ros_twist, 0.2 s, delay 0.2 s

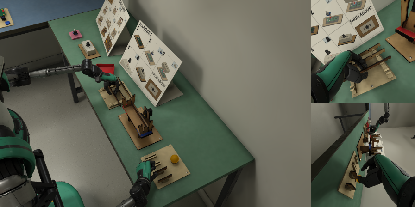R 535 -297 64, 74 10 -66, 1 99 16, 7, tips 15 31 124, 15 63 125, 7 43 74, -10 40 66, -21 39 60. L 579 249 36, 0 -18 -98, -100 1 0, 14, tips 15 -33 124, 24 -61 126, 6 -62 125, -10 -40 66, -21 -39 59. Base. Camera 183 -857 1266, 35 56 -75, 87 -49 4

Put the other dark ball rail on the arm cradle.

right_twist: {linear: {x: 0.000, y: 0.000, z: 0.000}, angular: {x: 0.00, y: 0.00, z: 0.00}}
right_gripper: {position: 0.008}
right_thumb: {thumb_x: 0.000, thumb_y: 0.000, thumb_z: 0.000}
right_index: {index_x: 0.000, index_y: 0.000, index_z: 0.000}
right_middle: {middle_x: 0.000, middle_y: 0.000, middle_z: 0.000}
right_ring: {ring_x: 0.000, ring_y: 0.000, ring_z: 0.000}
right_little: {little_x: 0.000, little_y: 0.000, little_z: 0.000}
left_twist: {linear: {x: 0.000, y: -0.002, z: 0.001}, angular: {x: 0.00, y: 0.00, z: 0.00}}
left_gripper: {position: 0.014}
left_thumb: {thumb_x: 0.000, thumb_y: 0.000, thumb_z: 0.000}
left_index: {index_x: 0.000, index_y: 0.000, index_z: 0.000}
left_middle: {middle_x: 0.000, middle_y: 0.000, middle_z: 0.000}
left_ring: {ring_x: 0.000, ring_y: 0.000, ring_z: 0.000}
left_little: {little_x: 0.000, little_y: 0.000, little_z: 0.000}
cmd_vel: {linear: {x: 0.000, y: 0.000}, angular: {z: 0.00}}
